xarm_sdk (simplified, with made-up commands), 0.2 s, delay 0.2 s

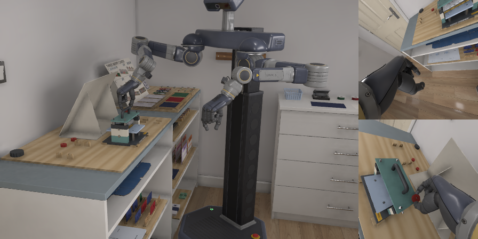R 512 -177 138, 1 0 -100, 97 -23 1, 8, tips 10 31 124, 19 63 125, 6 45 63, -10 43 56, -22 41 51. L 387 300 143, 0 0 -100, -94 34 0, 12, tips 15 -28 124, 15 -66 126, 6 -44 74, -10 -40 66, -22 -39 59. Base. Camera 1334 1346 569, -58 -77 -27, -80 60 1
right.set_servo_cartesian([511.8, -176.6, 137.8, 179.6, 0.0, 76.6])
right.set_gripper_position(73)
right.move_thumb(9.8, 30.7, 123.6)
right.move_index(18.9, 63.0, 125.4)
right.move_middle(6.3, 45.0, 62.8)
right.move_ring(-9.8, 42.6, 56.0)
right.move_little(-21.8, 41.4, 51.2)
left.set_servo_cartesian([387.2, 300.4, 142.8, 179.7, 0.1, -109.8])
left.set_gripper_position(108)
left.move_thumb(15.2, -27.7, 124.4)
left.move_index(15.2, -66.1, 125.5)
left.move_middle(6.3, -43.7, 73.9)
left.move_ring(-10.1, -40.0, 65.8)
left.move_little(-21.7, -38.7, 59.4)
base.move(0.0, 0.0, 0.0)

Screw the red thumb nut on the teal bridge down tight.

right.set_servo_cartesian([511.3, -177.2, 138.3, 179.7, 0.2, 76.5])
right.set_gripper_position(0)
right.move_thumb(15.2, 42.0, 120.9)
right.move_index(17.8, 52.2, 122.2)
right.move_middle(6.3, 45.1, 62.8)
right.move_ring(-9.9, 42.6, 56.0)
right.move_little(-21.5, 41.4, 51.2)
left.set_servo_cartesian([386.8, 299.8, 143.1, 179.7, 0.2, -109.8])
left.set_gripper_position(110)
left.move_thumb(15.3, -27.6, 124.4)
left.move_index(15.1, -65.7, 125.4)
left.move_middle(6.2, -43.9, 73.9)
left.move_ring(-10.2, -40.7, 64.9)
left.move_little(-21.4, -38.6, 59.4)
base.move(0.0, -0.1, 0.0)
